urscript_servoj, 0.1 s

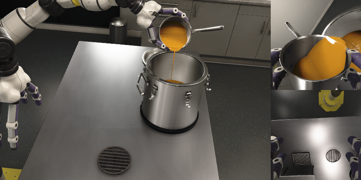R joints 158 35 -128 88 140 -103 -50, 566 -355 458, 0 0 -100, 0 100 0, 202, tips 29 -117 235, 29 116 235, -29 116 235, -29 -116 235. L joints 128 18 -125 44 -75 53 -119, 1136 390 491, 82 6 -57, -44 -57 -69, 161, tips 29 92 235, 29 -95 235, -29 -94 234, -29 92 234. Torso joints 551. Camera 1052 -1107 1294, -5 77 -64, 99 11 5
servoj([2.7638, 0.6161, -2.2317, 1.5344, 2.4493, -1.7970, -0.8773]) # right
rq_move(0) # right
set_thumb([0.029, -0.117, 0.235]) # right
set_index([0.029, 0.116, 0.235]) # right
set_middle([-0.029, 0.116, 0.235]) # right
set_ring([-0.029, -0.116, 0.235]) # right
servoj([2.2383, 0.3206, -2.1768, 0.7619, -1.3020, 0.9164, -2.0797]) # left
rq_move(52) # left
set_thumb([0.029, 0.092, 0.235]) # left
set_index([0.029, -0.095, 0.235]) # left
set_middle([-0.029, -0.094, 0.234]) # left
set_ring([-0.029, 0.092, 0.234]) # left
set_torso([0.551])

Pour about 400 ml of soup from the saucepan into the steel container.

servoj([2.7653, 0.6186, -2.2317, 1.5380, 2.4490, -1.7957, -0.8761]) # right
servoj([2.2411, 0.3128, -2.1744, 0.7643, -1.3300, 0.9273, -2.0742]) # left
rq_move(70) # left
set_thumb([0.029, 0.066, 0.236]) # left
set_index([0.029, -0.058, 0.237]) # left
set_middle([-0.029, -0.053, 0.235]) # left
set_ring([-0.029, 0.052, 0.235]) # left
